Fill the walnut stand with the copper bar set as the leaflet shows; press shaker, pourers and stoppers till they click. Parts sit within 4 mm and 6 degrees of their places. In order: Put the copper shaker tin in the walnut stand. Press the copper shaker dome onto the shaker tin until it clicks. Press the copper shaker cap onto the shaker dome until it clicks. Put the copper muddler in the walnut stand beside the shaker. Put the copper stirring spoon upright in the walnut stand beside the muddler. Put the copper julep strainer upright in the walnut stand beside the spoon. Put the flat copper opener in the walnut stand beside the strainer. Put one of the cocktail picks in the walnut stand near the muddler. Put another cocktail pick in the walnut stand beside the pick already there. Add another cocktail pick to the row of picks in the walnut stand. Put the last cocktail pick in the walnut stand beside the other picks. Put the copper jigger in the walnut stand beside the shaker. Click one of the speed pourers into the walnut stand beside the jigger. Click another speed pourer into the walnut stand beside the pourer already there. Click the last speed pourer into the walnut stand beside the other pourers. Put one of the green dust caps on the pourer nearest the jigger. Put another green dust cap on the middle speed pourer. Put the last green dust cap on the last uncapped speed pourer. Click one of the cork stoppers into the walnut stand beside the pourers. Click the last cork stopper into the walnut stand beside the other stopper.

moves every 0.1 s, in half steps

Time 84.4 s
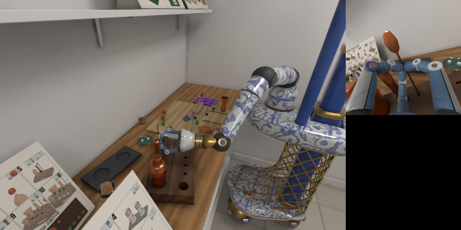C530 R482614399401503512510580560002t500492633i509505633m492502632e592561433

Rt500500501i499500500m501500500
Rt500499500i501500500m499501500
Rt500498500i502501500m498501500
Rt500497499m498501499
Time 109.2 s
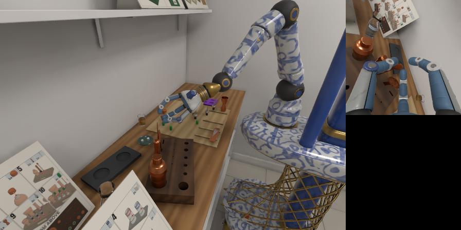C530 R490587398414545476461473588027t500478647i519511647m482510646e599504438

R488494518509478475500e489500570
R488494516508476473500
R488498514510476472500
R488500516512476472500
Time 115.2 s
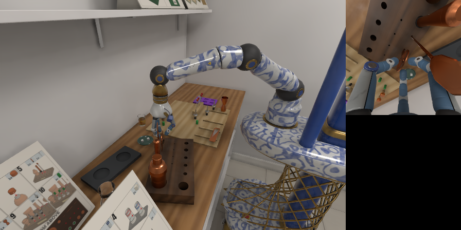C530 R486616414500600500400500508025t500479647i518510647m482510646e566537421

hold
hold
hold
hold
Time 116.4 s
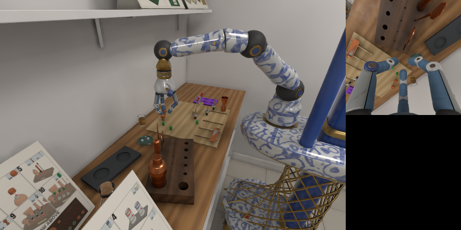C530 R490595430500600500404500527025t500479647i518510647m482510646e571527427

R558460569500536500500
R572466553500536498500
R583472533500534498500
R591478516502534498500
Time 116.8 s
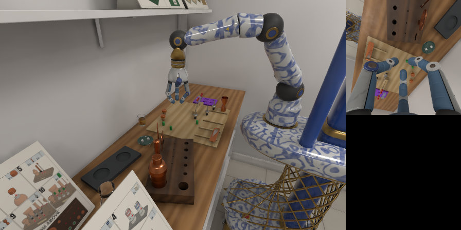C530 R506588439499600499414500550026t500479647i518510647m482510646e584514430

R585484503502528498500
R570488495500522498500
R548492494500516498500e542480494
R529496494e525492489
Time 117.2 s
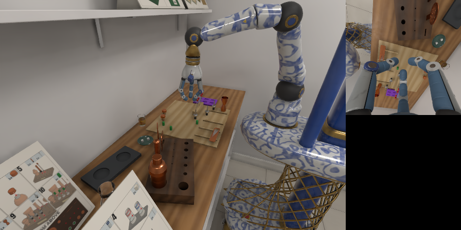C530 R519585439499600500422500563026t500479647i518510647m482510646e598505431

R513500494502504498500
hold
hold
hold
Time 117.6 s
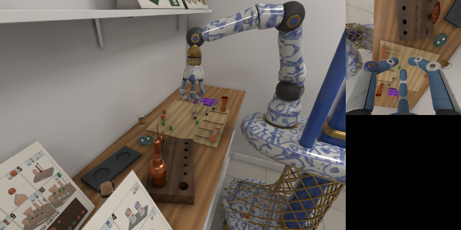C530 R520586438500600500423500564026t500479647i518510647m482510646e599505430

R500500498498500500500
R499506492494504501500
R495516478488510504500
R491526463481516507500
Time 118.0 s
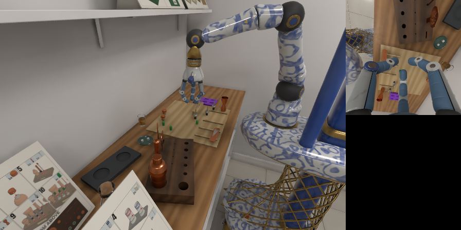C530 R519588435498600495426502567026t500479647i518510647m482510646e599505430

R489534447473524510500
R487538435465536511500e502494514
R486540425459548510500e502494518
R484542424453560508500e504494518
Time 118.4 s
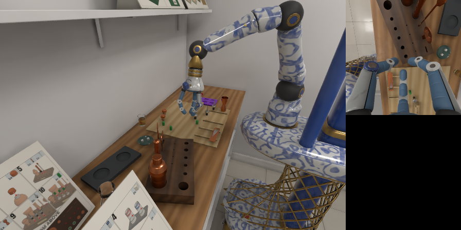C530 R516596420487595472448517583026t500479647i518510647m481510646e599505432

R484542427450572507500e506494517
R484540442450584503500e509492519
R481534466452598501500e511492521
R474524502456610500500e517490524
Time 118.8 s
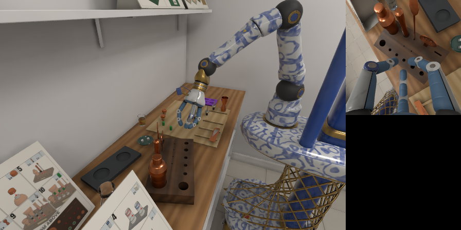C530 R512604409466584458496543590026t500479647i518510647m481510646e600504435

R474516544466618503500e523486523
R483508585480618505500e527486521
R493498624491618505500e531486520
R498482652487628506500e527488521
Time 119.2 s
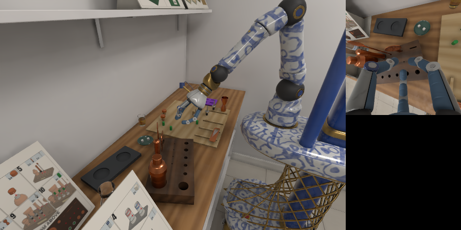C530 R507605430436577492565558549026t500479647i518510647m481510646e605501439

R503474655473636506500e517492520
R519478641460638503500e509496519
R534486616454632502500
R551496592451626499500
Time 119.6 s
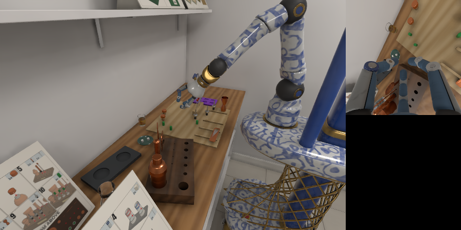C530 R511601458447580529569560459026t500479647i518510647m481510646e608500444

R565504564451618497500
R569508535451608493500
R570508511452600490500
R565506489454590486500
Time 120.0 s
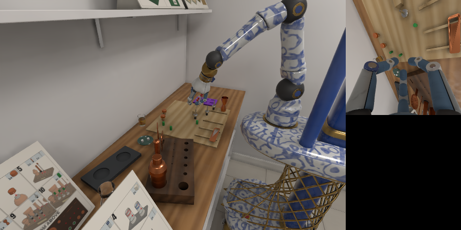C530 R525603465472591531524538411026t500479647i518510647m481510646e609499446

R557502474456580486500e500500516
R546498466460568485500
R537494463464556485500
R527492462470544486500
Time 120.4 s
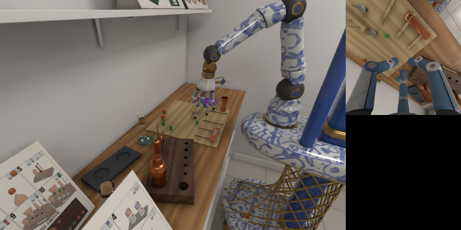C530 R536603457495599511474509404026t500479647i518510647m481510646e610499448

R520492467476534489500
R513492476481524493500
R508494485487514496500
hold
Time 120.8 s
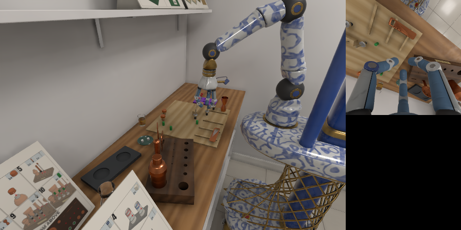C530 R539602452500600500460500408026t500479647i518510647m481510646e610499449

hold
hold
Rt500497501i503502501m498501501
Rt500482505i516509505m485509505
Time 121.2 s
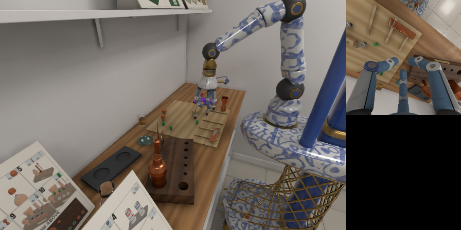C530 R539602452500600500460500408029t500477647i519511647m480511647e610499449

Rt500463505i534520505m466520505
Rt500451501i545526500m455526500
Rt500459496i539522495m462522495
Rt500474494
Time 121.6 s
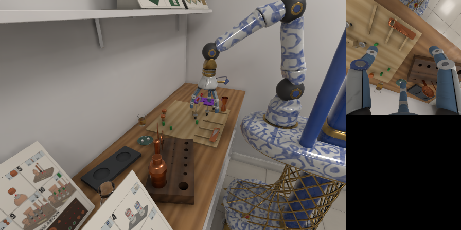C530 R539602452500600500460500408133t500425649i565538649m435537649e610499449

Rt500487496
hold
hold
Rt500501500
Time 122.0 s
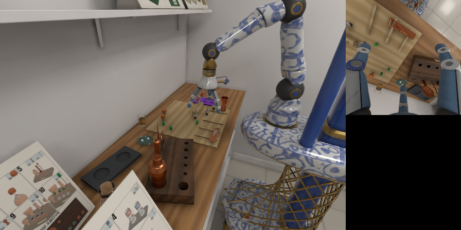C530 R539602452500600500460500408142t500416646i571541647m430540647e610499449

R505504503t500510500i495497500m505497500
R515512510t500513500i490495500m510494500
R532528524t500512500i491495500m510494500
R550544538t500508500i491495499m510495500
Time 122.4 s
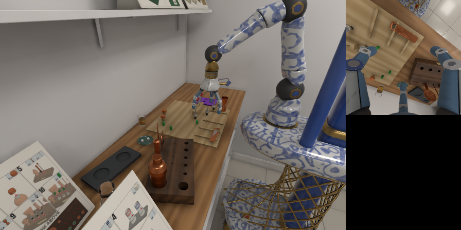C530 R543606456500600500460500408123t500430647i561536647m440534647e611499450

R561560544t500506500i491495499m510495500
R565572548t500505500i491495500m510494500
R561582546t500505500i490494500m510494500
R554588539t500507500i490494500m510494500
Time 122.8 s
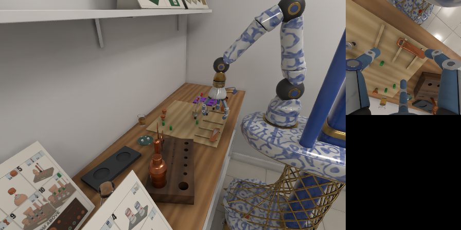C530 R556622465500600499460499408101t500437647i550529647m452528647e611499452

R541586531t500507500i490494500m510494500
R527580521502500500500t500508500i490494500m510494498
R514564510t500508500i490494496m510494494
R506542503t500509500i490494492m510494490
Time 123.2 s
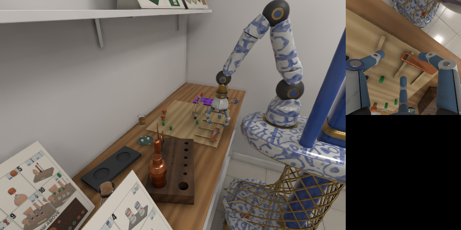C530 R561637469500600500460500408074t500447647i537521645m465520643e600503456

R502522502t500509500i490494488m511494488
R500508500t500510496i491495489m504498494
Rt500511491i496498494m503498495
Rt500512488i497499497m502499498
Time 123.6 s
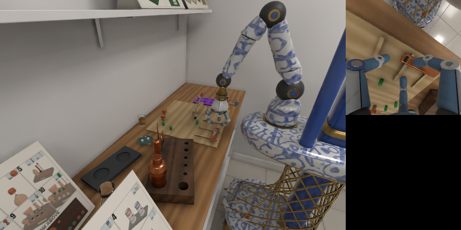C530 R562639469500600500460500408052t500461641i527516633m472516634e598504457

Rt500511491i500500499m500500499
Rt500506500i495497498m504497498
Rt500496504i500499500m501500500
Rt500498500
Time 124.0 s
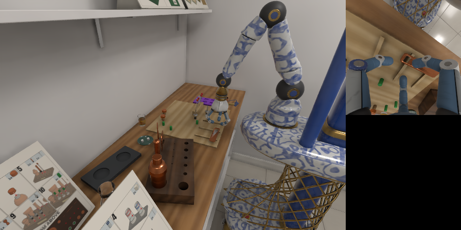C530 R562639469500600500460500408045t500466639i525514632m475515632e598504457

Rt500501497i500500501m501500500
Rt500501496i501501500m499500500
Rt500501498i499500500m501499500
Rt500502497i501501500m499500500
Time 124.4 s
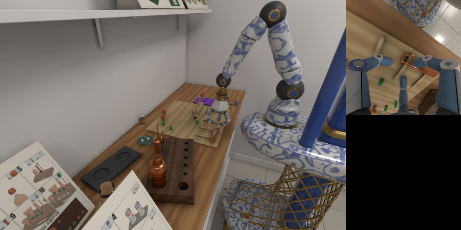C530 R562639469500600500460500408045t500467634i526515632m475515632e598504457

hold
Rt500502499
hold
hold
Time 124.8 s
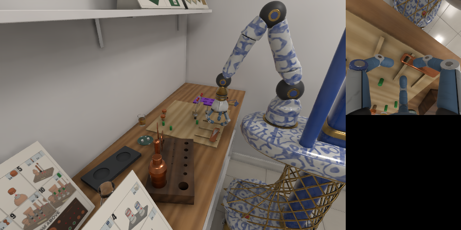C530 R562639469500600500460500408045t500470633i526515633m474515633e598504457

hold
hold
hold
hold
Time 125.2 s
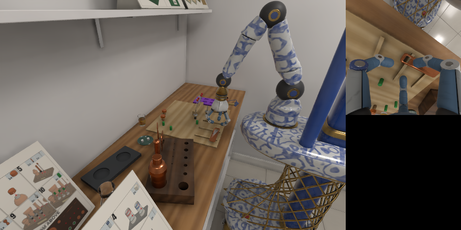C530 R562639469500600500460500408045t500470633i526515633m474515633e598504457

hold
R500502500
R500504498
R501508496
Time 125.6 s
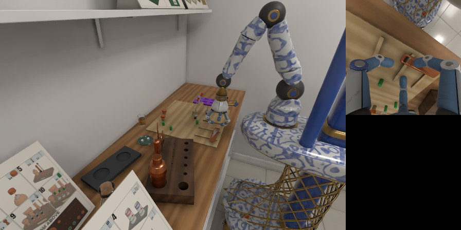C530 R561640469500600500460500408045t500470633i526515633m474515633e597504457

R501510496
R500512498
R500514498
R502514498
